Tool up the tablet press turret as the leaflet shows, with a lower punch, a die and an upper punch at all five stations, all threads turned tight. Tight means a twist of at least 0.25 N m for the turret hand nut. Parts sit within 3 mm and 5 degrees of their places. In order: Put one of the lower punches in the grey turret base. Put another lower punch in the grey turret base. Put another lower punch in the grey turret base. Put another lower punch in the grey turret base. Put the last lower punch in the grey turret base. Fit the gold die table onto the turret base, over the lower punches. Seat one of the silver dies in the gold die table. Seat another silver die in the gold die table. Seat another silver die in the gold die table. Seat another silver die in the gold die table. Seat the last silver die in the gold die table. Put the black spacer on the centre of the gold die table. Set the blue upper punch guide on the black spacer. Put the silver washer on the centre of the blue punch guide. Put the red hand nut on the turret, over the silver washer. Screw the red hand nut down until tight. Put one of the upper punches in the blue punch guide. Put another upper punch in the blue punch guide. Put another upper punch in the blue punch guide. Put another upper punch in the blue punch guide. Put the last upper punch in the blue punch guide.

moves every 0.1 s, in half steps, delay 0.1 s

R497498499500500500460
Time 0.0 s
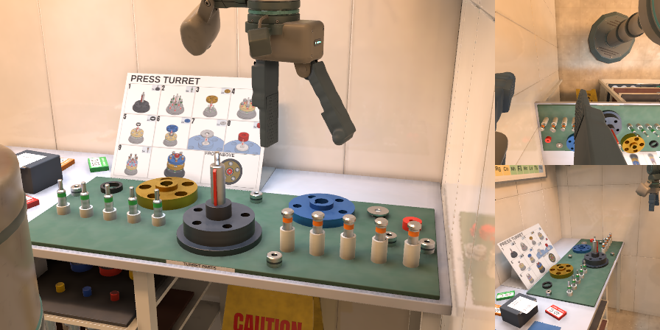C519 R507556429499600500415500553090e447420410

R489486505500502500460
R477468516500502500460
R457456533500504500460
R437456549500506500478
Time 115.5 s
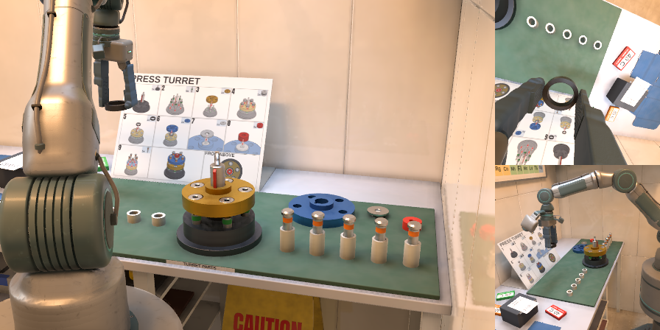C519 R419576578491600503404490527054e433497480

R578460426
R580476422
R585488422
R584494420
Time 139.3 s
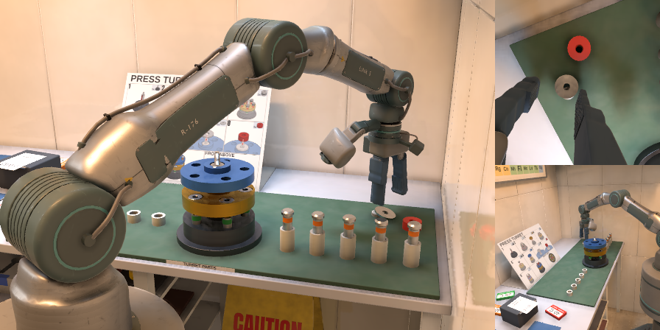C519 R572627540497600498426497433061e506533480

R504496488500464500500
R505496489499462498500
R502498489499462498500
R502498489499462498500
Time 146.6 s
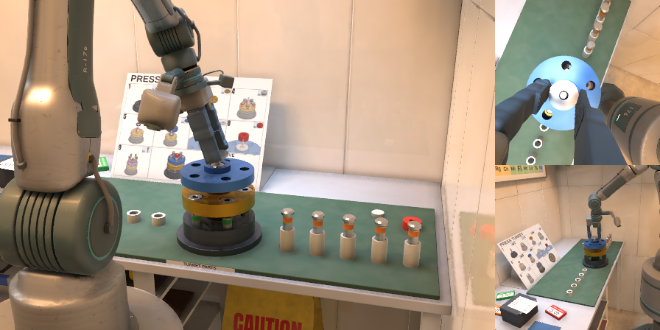C519 R483593516529595493481498402046e445479443

R501508497
R499506498
hold
hold
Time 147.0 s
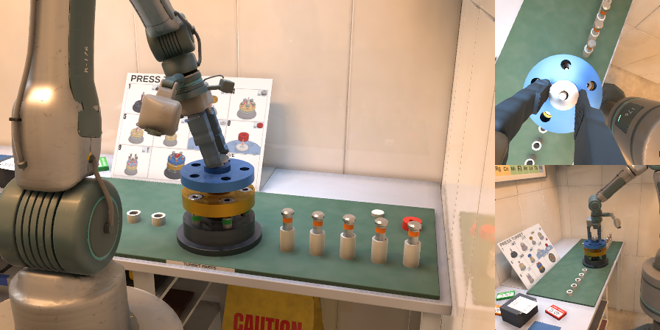C519 R483594516529595493481498402046e445479444

R499498498
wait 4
R501498497500500500512
R499496496
R499494496
R499492496
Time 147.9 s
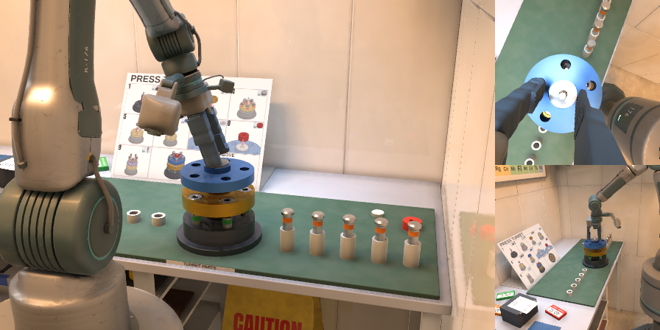C519 R483594515529595493481498402058e445479443

R499482496
R499460496
R506436498503504501500
R520422501509510499500
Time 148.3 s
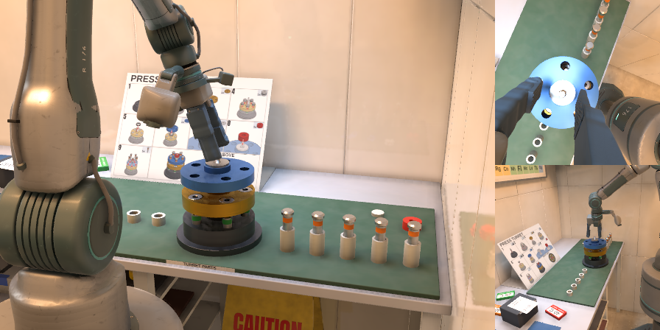C519 R484587515529595493481499402058e444478439

R544422504514518500495
R568436508516528502500
R587454511516534502500
R597470512513536501500
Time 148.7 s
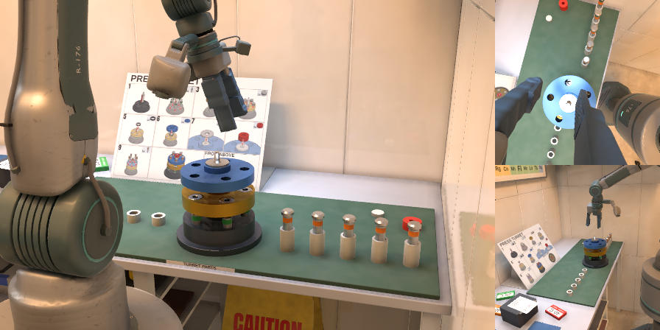C519 R496574517527596498464508407058e445477436

R599478511510534501500
R600484510510534501500
R600488513510532501500
R600490510511532502500
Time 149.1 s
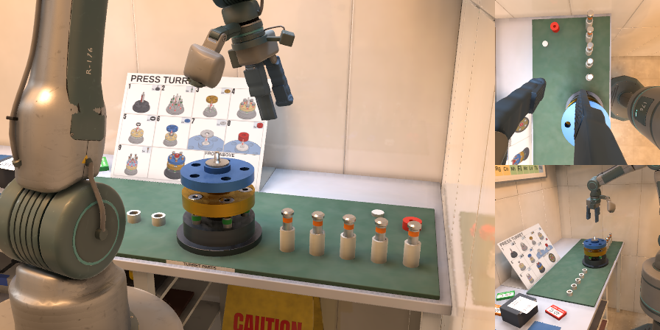C519 R516571519525597498443514419053e453480442

R600494510510530501500
R602496511512528499500
R600500513512526499500
R598504514510526501500
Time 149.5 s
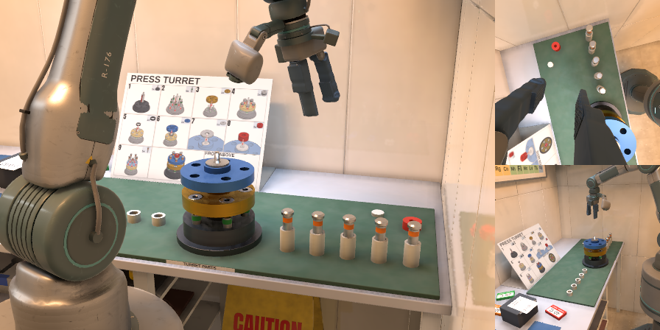C519 R537570522523597500427518434053e463484449

R598512514510526501500
R595520513508524502500
R593530510508522502500
R589540510507522503500
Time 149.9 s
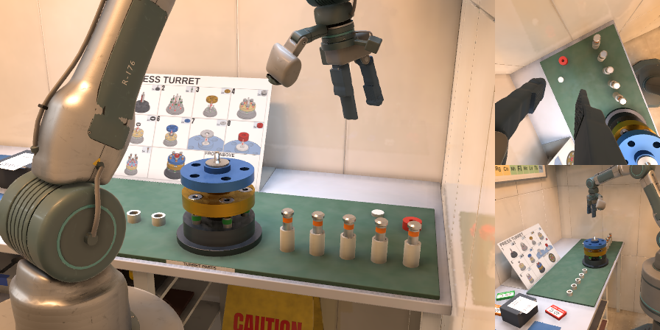C519 R557575524521598502416519449053e477491457

R583552509508520504500
R574562510506518506500
R564572510504518507500
R553580508503518508500
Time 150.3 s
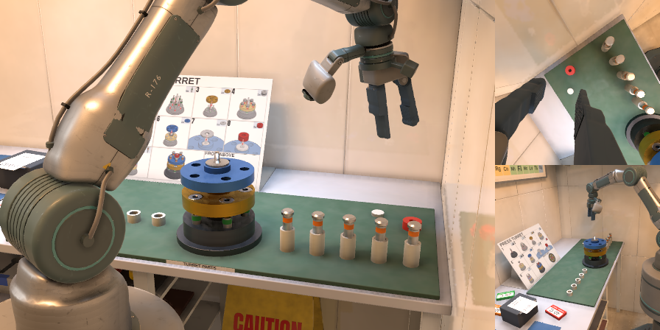C519 R573587526517599502409516462053e491503464

R542588505501516509500
R534592504499514510500
R524594503501514512500
R516592502501512512500
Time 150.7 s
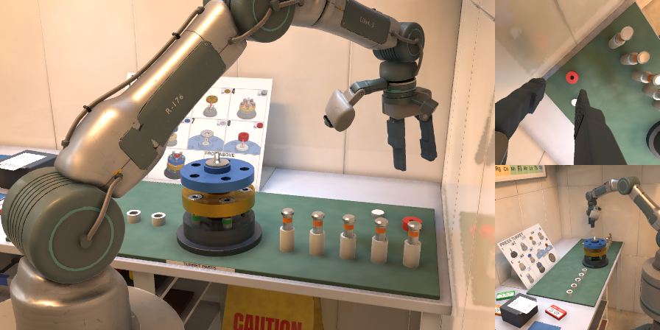C519 R580606527509600501404509472053e502516469

R510584501499510510500
R503570501498508508500
R500556500500508507500
R497540499501506504500
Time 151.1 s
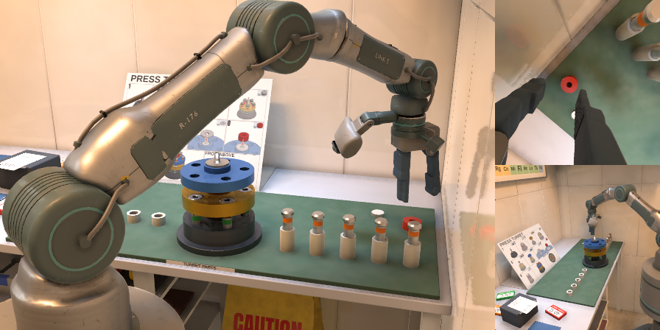C519 R582622527502600500402502478053e508527472

R499526498501504502500
R497512499
hold
R497496499500500500500
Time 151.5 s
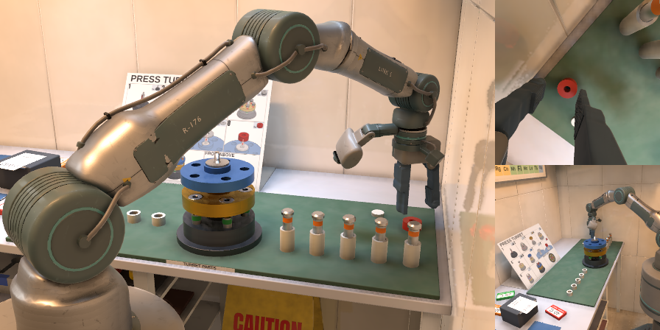C519 R582626527501600500402501480053e509529473

hold
hold
hold
R496510501
R493526500
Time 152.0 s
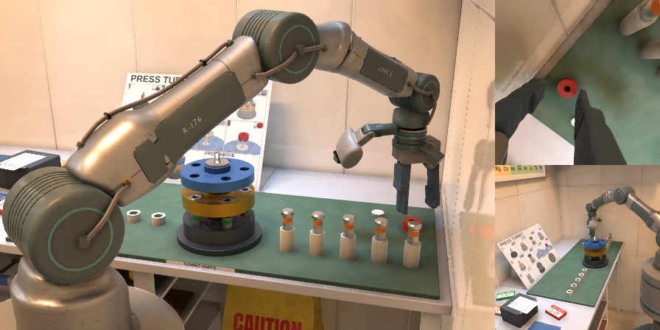C519 R582626527501600500402501480053e509529473

R493536500
R496534498
R496526498501500502500
R497518499501500502492
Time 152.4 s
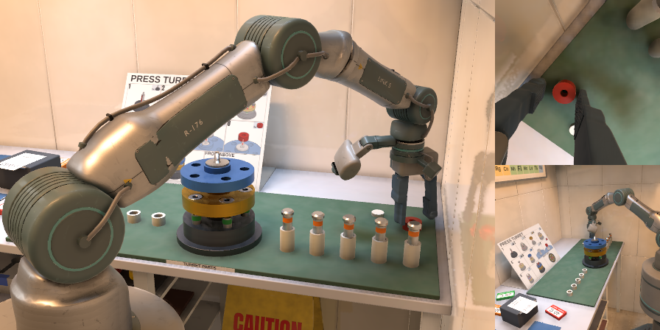C519 R581634527500600500402500480053e511532474

R500506500
R503502501500500500476
R504498499
hold
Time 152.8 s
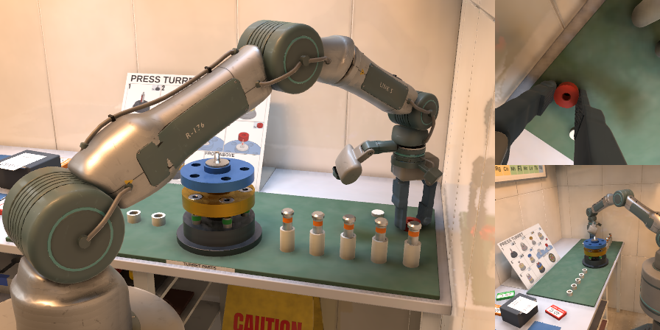C519 R582635527499600500402499480036e511534474

hold
hold
R497498499499500498490
hold
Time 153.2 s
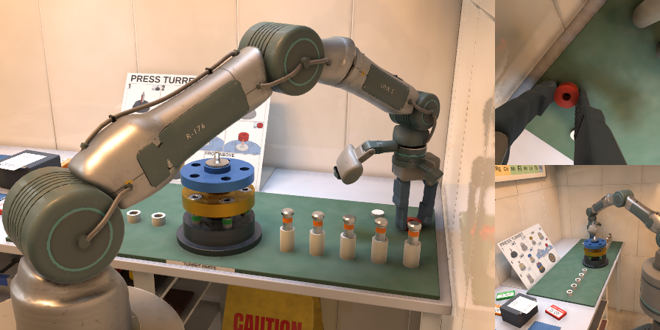C519 R582635527500600500402500480036e511534474

hold
R497470499500496500500
R494440499500488500500
R492404498502472499500
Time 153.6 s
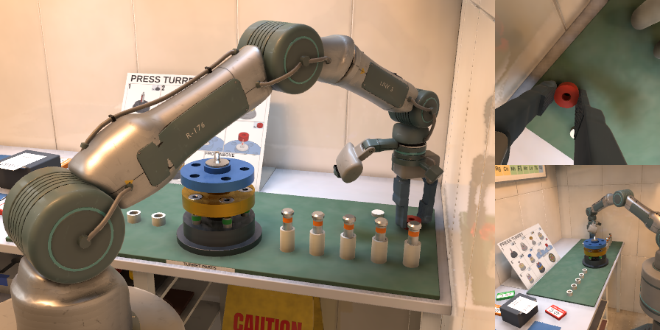C519 R582630527500600500403500477036e510531473

R486392497500456500500
R478382496500448500500
R468382495498446501500
R453386495499446498500
